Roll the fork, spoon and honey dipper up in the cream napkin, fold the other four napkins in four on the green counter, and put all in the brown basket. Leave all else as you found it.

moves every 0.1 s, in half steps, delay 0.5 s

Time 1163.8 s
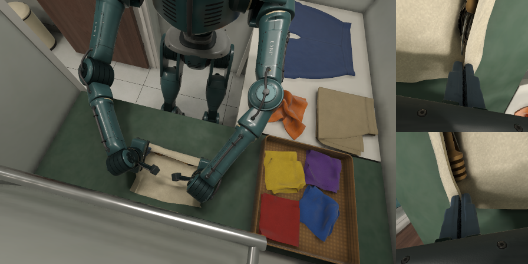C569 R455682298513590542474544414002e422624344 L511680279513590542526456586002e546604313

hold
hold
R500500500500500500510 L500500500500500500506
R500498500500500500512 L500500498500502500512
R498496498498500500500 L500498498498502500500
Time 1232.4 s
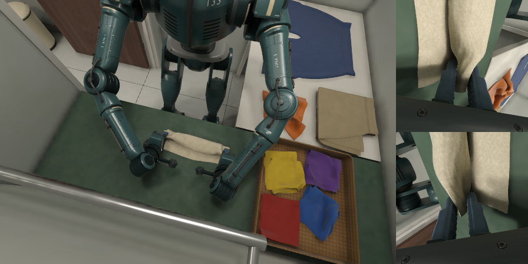C569 R471683314521568570480573435015e424629339 L534682295522568570520426565016e561613311

R494490484496500502500 L496490484496500502500
R496490488494500502510 L496490488496500502509
R498488492488500504500 L498488490488500504500
R498486494480500506511e460484504 L498488494480500506510
R498480494474500508500 L500482496474500508500e562448495
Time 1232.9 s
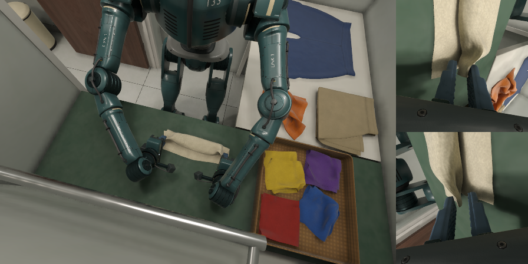C569 R469682308520570568479571433018e427626337 L532680289521570568520429567018e556613311

R498478494472500508511 L500478496472500508512
R498478496470500508500 L498478494470500508500
R498482496470500508509 L498482494470500510509
R498490496472500508500 L500490496472500510500
R500498498474500508506 L500496500474500510507
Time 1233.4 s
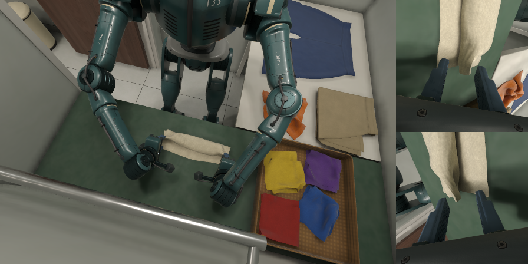C569 R468678306517581557476559423038e420622337 L531677287517580557524440577037e565605310

R502500506474500508500 L500500506474500508500
R504500512474500508507 L502500512474500508506
R506500518474500508500 L506500518474500508500
R508500524474500506505 L508500522474500508505
R508500524476500506500 L506500524476500508500e542480522
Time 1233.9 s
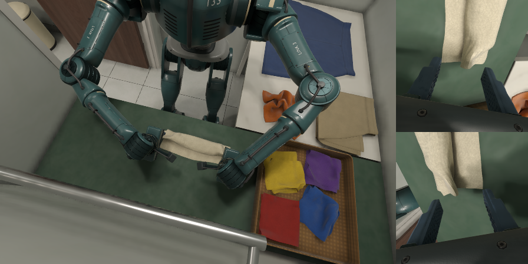C569 R468674305510594533473534410062e411619340 L531673286510594533528466590062e580596313

R506500522480500506500 L504500522480500508503e536486520
R504500518484500506500 L504500518486500506500
R504500512490500504500 L504500512490500504500
R502502506 L502502506
R500500502500500500503
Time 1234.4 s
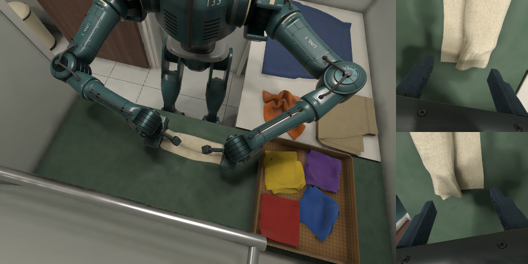C569 R470674310503600509471509405074e404619344 L532673290503600509529491595073e593591319

hold
R500500500
hold
hold
hold
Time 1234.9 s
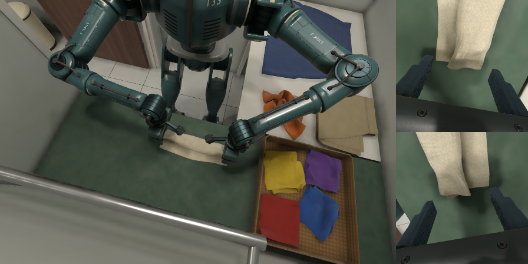C569 R470674312500600500471500404075e403619345 L533673293499600500529500596076e597590321

hold
R502506502500500500497 L500504502
R502512504500500500496 L502512504
R504518506 L502518506
R504522508498500500497 L504522506
R504524506 L502522504498500498500
R502522504 L502520504
R502520502 L500520502
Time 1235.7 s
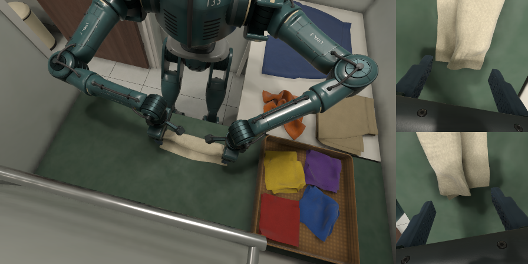C569 R471675313500600500471500404073e403619345 L533674293500600501529500596076e597591321

R502518500 L500518502
R500518500 L500516500
R500516502 L500516500
R500514500e500500500 L500516500
R500514500 L500514500
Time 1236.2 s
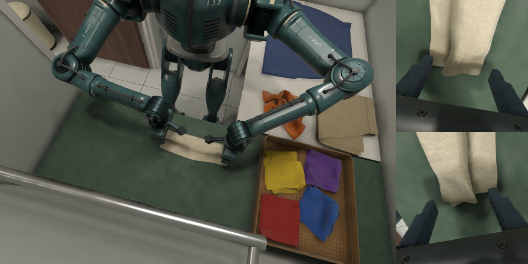C569 R471681314500600499471499404070e404622346 L534679295500600500529500596076e597594321

R500512500 L502510500
R500510500 L500508502
L500506500
R500504500 L500504500
hold
